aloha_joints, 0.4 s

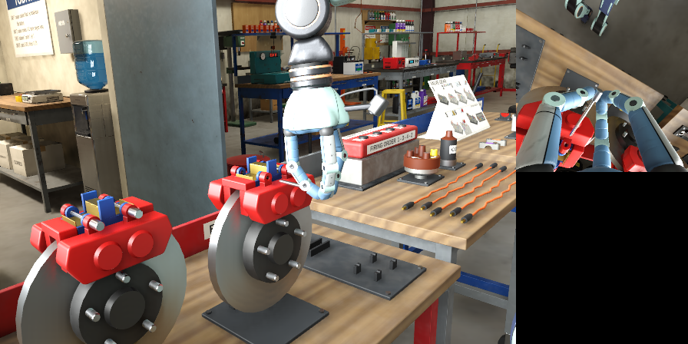R joints -37 4 118 -2 56 -57, 274 227 1025, -11 -1 -99, -9 100 0, 6, tips 0 -21 146, 5 3 146, -6 3 146. Torso joints 262. Base. Camera -156 696 1226, 75 -61 -26, -64 -77 -5
[-0.652, 0.076, 2.061, -0.043, 0.977, -0.987, 0.04, 0.000, -0.021, 0.146, 0.005, 0.003, 0.146, -0.006, 0.003, 0.146, 0.262, 0.000, 0.000, 0.000]

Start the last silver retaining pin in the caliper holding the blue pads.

[-0.628, 0.113, 2.004, -0.037, 1.008, -1.041, 0.03, 0.000, -0.009, 0.142, -0.010, -0.005, 0.136, 0.008, -0.005, 0.137, 0.262, 0.000, 0.000, 0.000]
